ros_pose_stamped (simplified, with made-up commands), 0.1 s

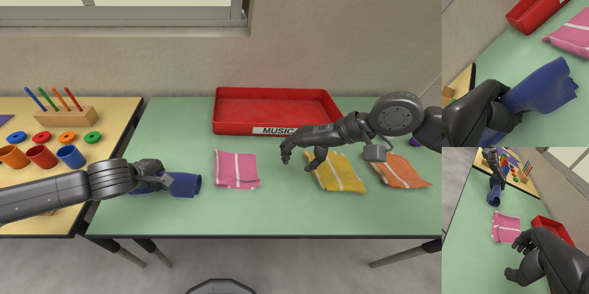R 439 -207 123, -3 4 -100, 50 86 2, 41, tips 15 19 125, 21 75 126, 4 75 125, -13 76 122, -28 78 110. L 436 196 14, -1 0 -100, -100 5 1, 9, tips 16 -38 122, 21 -62 124, 4 -62 124, -12 -62 122, -28 -72 109. Base. Head 0 40. Camera 141 0 512, 68 0 -74, 0 -100 0
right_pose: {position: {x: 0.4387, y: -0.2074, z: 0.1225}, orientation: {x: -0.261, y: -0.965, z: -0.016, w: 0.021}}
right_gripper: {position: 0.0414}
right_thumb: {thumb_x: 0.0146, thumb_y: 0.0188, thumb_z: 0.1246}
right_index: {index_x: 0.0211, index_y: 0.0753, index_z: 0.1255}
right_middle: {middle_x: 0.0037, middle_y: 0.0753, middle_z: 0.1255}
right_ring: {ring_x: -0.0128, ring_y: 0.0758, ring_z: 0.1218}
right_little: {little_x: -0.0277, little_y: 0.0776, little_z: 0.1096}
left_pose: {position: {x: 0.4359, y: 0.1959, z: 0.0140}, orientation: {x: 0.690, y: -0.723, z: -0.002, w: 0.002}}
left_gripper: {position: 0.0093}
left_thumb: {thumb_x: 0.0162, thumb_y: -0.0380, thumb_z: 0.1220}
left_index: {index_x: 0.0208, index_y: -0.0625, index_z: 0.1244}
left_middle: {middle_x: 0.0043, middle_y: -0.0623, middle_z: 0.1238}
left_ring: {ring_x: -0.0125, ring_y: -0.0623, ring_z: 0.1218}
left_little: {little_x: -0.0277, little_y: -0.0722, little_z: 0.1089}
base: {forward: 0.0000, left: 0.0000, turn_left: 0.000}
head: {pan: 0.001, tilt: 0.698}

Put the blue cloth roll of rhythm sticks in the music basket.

right_pose: {position: {x: 0.4386, y: -0.2076, z: 0.1225}, orientation: {x: -0.261, y: -0.965, z: -0.016, w: 0.021}}
right_gripper: {position: 0.0416}
right_thumb: {thumb_x: 0.0147, thumb_y: 0.0186, thumb_z: 0.1246}
right_little: {little_x: -0.0277, little_y: 0.0778, little_z: 0.1096}
left_pose: {position: {x: 0.4358, y: 0.1958, z: 0.0145}, orientation: {x: 0.690, y: -0.723, z: -0.002, w: 0.001}}
left_gripper: {position: 0.0000}
left_thumb: {thumb_x: 0.0172, thumb_y: -0.0501, thumb_z: 0.1173}
left_index: {index_x: 0.0204, index_y: -0.0550, index_z: 0.1227}
left_middle: {middle_x: 0.0043, middle_y: -0.0606, middle_z: 0.1232}
left_ring: {ring_x: -0.0129, ring_y: -0.0609, ring_z: 0.1215}
left_little: {little_x: -0.0276, little_y: -0.0715, little_z: 0.1089}
